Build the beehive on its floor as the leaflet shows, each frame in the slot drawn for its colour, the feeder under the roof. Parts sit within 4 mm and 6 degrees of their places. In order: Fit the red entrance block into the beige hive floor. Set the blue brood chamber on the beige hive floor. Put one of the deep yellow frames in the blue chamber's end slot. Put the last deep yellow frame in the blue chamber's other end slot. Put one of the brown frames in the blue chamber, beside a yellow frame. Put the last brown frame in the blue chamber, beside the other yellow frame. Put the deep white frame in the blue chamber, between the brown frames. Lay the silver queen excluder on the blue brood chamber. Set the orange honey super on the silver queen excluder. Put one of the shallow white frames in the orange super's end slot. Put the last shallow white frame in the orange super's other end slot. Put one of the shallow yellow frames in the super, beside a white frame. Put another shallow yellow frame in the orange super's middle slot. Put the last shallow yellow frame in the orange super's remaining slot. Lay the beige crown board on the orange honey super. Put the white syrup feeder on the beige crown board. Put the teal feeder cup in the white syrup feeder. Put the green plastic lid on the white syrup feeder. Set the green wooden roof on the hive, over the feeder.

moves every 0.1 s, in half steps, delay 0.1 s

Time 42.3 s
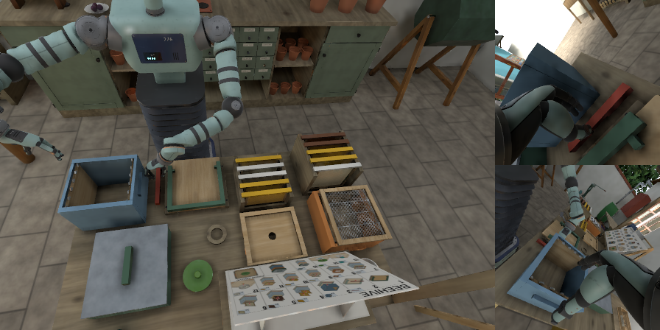C556 R347670371500600500600500492081t513490603i518589604m503590605e305640438 L420731389502599489599500516027t512481604i517441605m504441605e497675443

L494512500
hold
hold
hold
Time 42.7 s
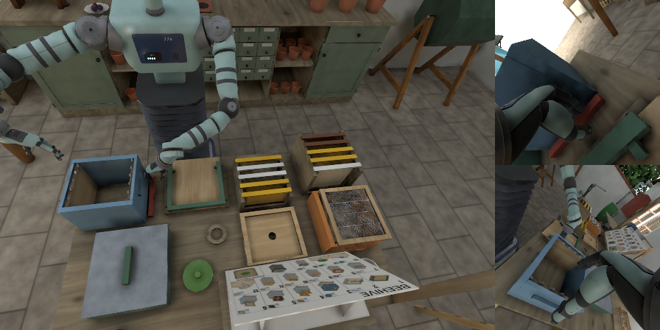C556 R347670371500600500600500492081t513490603i518589604m503590605e305640438 L418735389502599488599500516027t512481604i517441605m504442605e494677443

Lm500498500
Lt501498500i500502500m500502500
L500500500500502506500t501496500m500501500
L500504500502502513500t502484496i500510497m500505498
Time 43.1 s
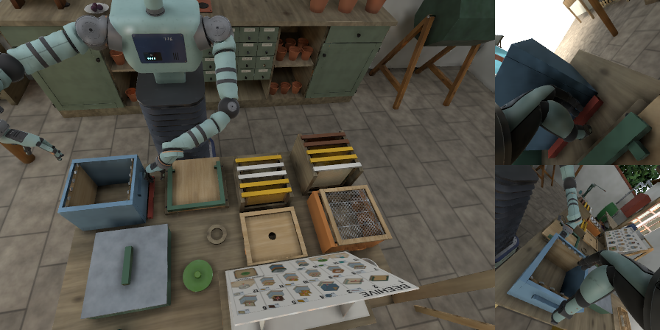C556 R347670371500600500600500492081t513490603i518589604m503590605e305640438 L418735389502599488599500516026t512480604i517441605m504442605e494677443

L499508501504502521500t503470488i499519493m500510496
L497510500503502528500t504466483i499523491m500513495
L499512499503502531500t503478489i500515494
L500512497503500531500t499514506i502493503m500495503
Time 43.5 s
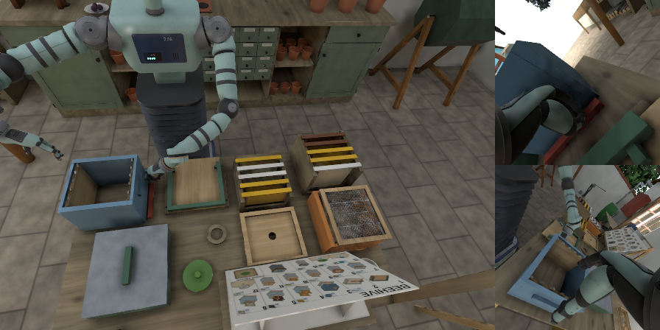C556 R347670370500600500600500492081t513490603i518589604m503590605e305640438 L416737388483598491597518514000t513458597i515453602m503453601e493682448

L499510499503500528500t499520507i502492503m500491504
L499510501503500523500i500492503
L499512501502500516500
L500512500500500508500t500504501
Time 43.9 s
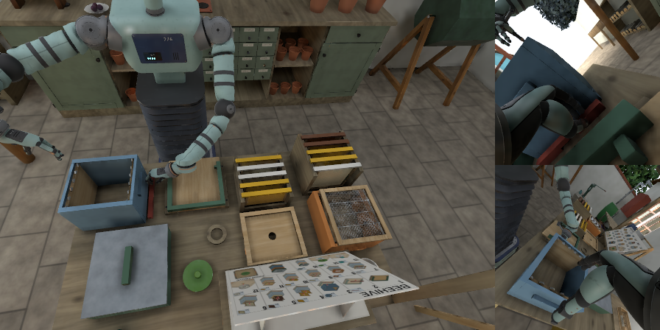C556 R347670371500600500600500492081t513490603i518589604m503590605e305640438 L415740388466594494593535515014t513473603i518446605m503447605e489685450

L499508501
L500502503499500501500t500499501i500501500
Lt500499500m500499501
Lm500499502
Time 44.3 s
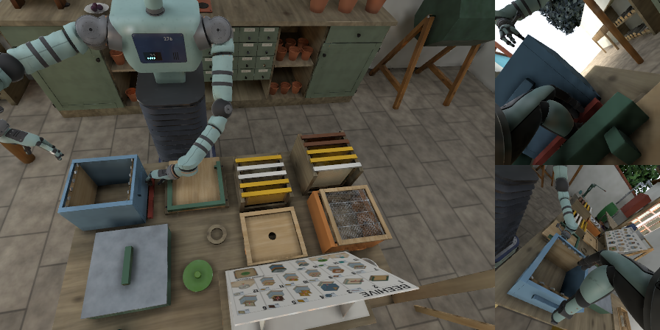C556 R347670371500600500600500492081t513490603i518589604m503590605e305640438 L415741387461592493591539515019t512477605i518445606m503446604e487686451

L501502504
L502502510i500501499
L500502517
L497502523
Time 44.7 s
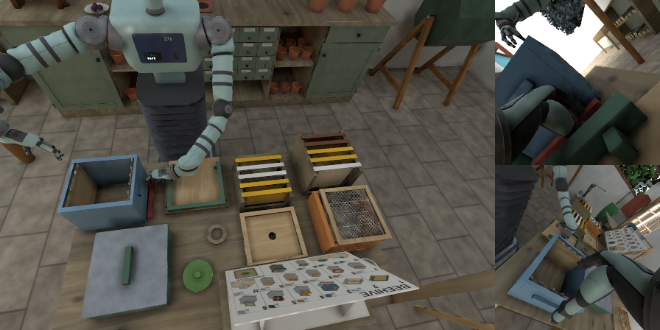C556 R347670371500600500600500492081t513490603i518589604m503590605e305640438 L415741388461592493591540515018t512476604i518446605m503445605e488687452

L498502528m500499501
L498502528m500500501
L497502525501502499500
L499502518
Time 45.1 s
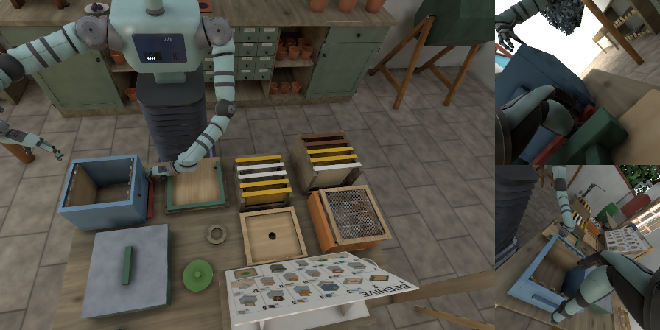C556 R347670371500600500600500492081t513490603i518589604m503590605e305640438 L414741393461592493591540515019t512476604i518446605m503443606e491689455

Lm501502500
hold
Lm501503499
Rt500502501i500498501m500497500 L503500503
R504498499494496500500t500508501i500492501m500492500 L503494503m500504499
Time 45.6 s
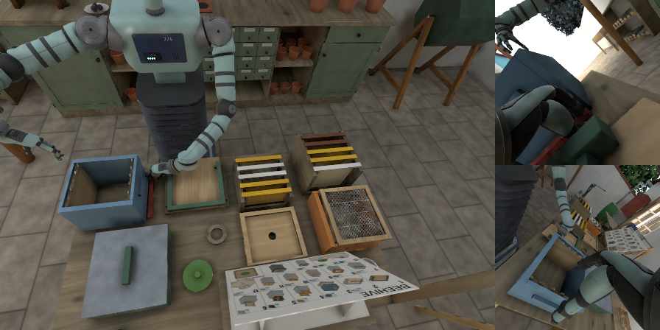C556 R347670371500600500600500492081t513490603i518589604m503590605e305640438 L414741394461592494591540514019t512476604i518446605m504443606e491690456

R508504494489490500500t500511501i500489501m500488500 L501486504
R514522489483488500500t500512500i500488500m500488500 L500480503
R517544483479486502500t500512500i500489500m500488500 L501478501m500499500
R518560479477482500500t500512500i500489500m500488500 L503482503
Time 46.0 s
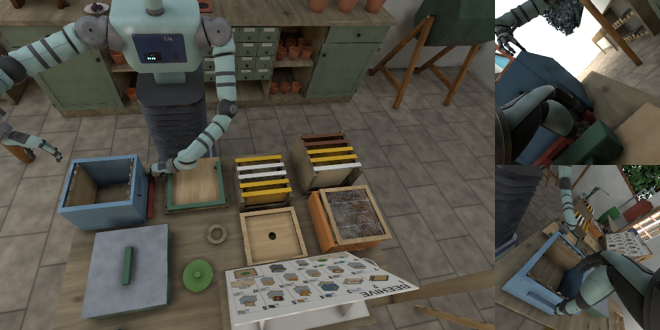C556 R349674368500600490600500500062t513502604i518576605m503577605e307645438 L414739394462592494591539514017t512476604i518446605m504447605e493689455

R518566479476482499500t500506500i500497500m500498500 L501486501
R515562481479486499500t501519498i500488499m500494499
R513552487483488500500t500503500i500497500m500496500
R508540494489492500500t500511499i500492499m500494499 L501496504
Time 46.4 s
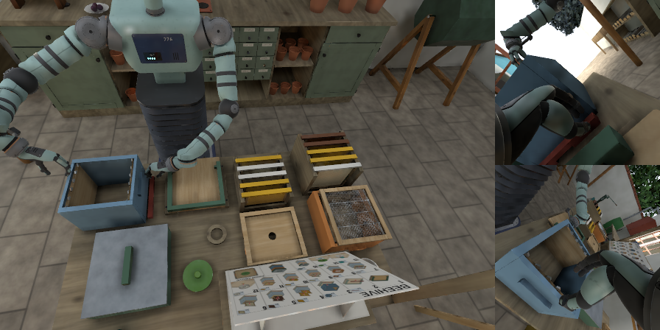C556 R352689362503597475599500512039t513516604i518566605m503569605e311655437 L414737394462592494591539514017t512476604i518446605m504446605e494689455

R503530500493496499500t499495500i500502500m500498500
R501514501
hold
Ri500501500
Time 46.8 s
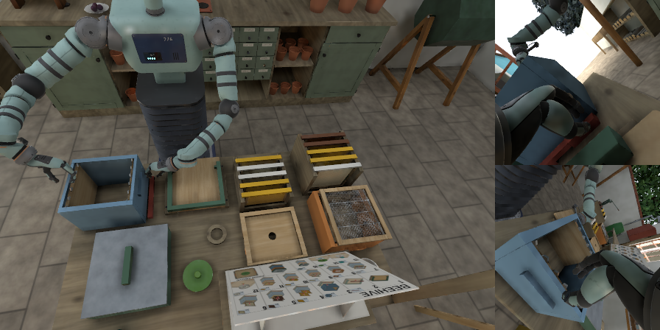C556 R353694361505596471599499515037t513516604i518565605m504565605e312658438 L414737394462592494591539514017t512476604i518446605m504446605e494689455

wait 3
R503496503
hold
R503494503
hold
hold
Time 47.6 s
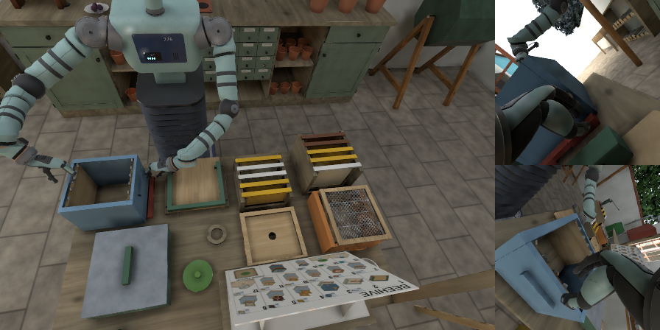C556 R353694361505596471599500515040t512513604i518566605m504566605e312658438 L414737394462592494591539514017t512476604i518446605m504446605e494689455

hold
R501518504
R501538504499498501500
R501546501
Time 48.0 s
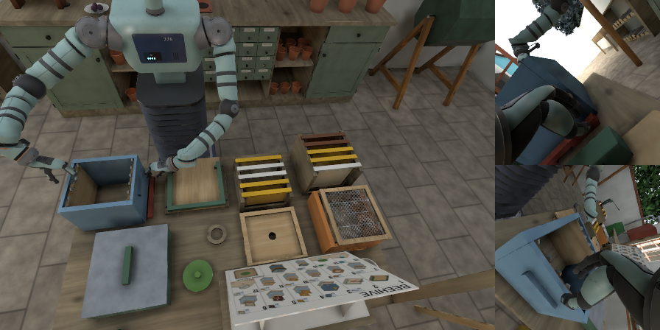C556 R353699362505595471599500515040t512513604i518566605m504566605e313660439 L414737395462592494591539514017t512476604i518446605m504446605e494689455

R501544501
R501536504
R500526503
R501512501
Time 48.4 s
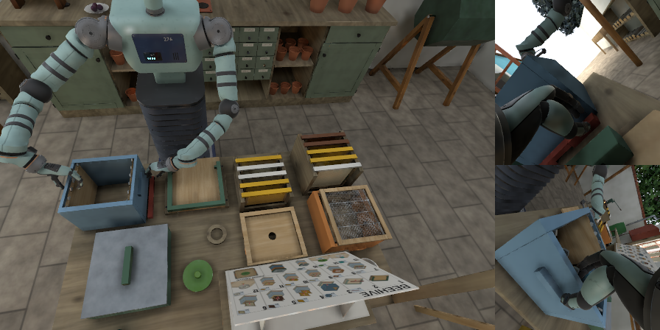C556 R353708362505595471599500516040t512513604i518566605m504566605e315665439 L414737394462592494591539514017t512476604i518446605m504446605e494689455

hold
hold
Rt500503500i500497500m500498500 Lt500503500i500496500m500496500
Rt500508500i500492500m500492500 Lt500506500i500494500m500494500
Rt500512500i500488500m500489500
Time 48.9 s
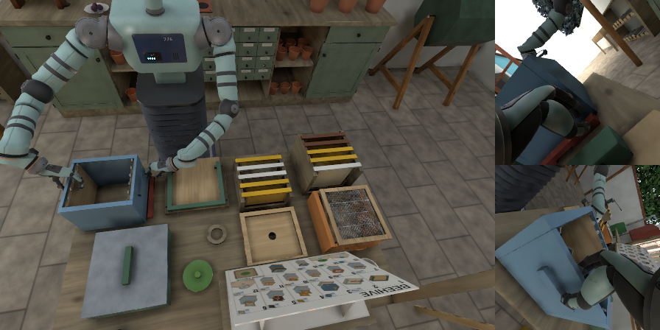C556 R353708361505595470599500516040t512513604i518565605m504565605e315665439 L414737394462592494591539514019t512476604i518445605m504445605e494689455

Rt500511500i500489500m500489500
Rt500510500m500490500
Rt501500500i500498499m500500499
Rt502514495i499489496m500496497
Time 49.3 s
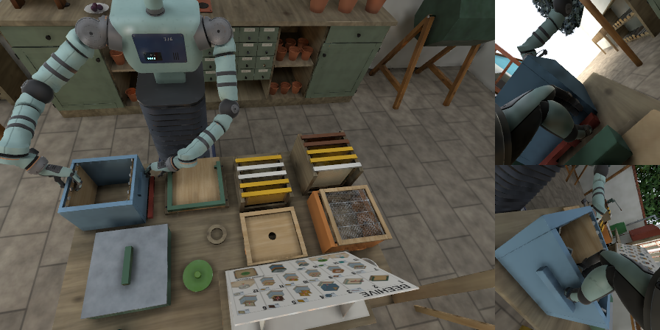C556 R353708361505595470599500516019t512524604i518555606m503555606e315665439 L414737395462592494591539514029t512481604i518440605m504440605e494689455

R500498503t504529486i499480491m500491495 Lm500499500
R500496503t505535481i499475488m500487494
R500492503
R497490503t505534481i499473487m501485494 Lm499498500
